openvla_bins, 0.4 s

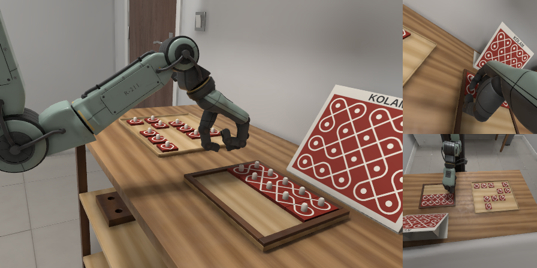R 53 44 765, -6 95 31, 96 -3 27, 6, tips 22 39 129, 24 74 131, 8 52 89, -13 48 79. Base. Camera 340, 7 -95 -31

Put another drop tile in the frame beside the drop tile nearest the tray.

81 106 181 131 85 113 12 128 128 128 128 128 128 128 128 128 128 128 128 128 128 128
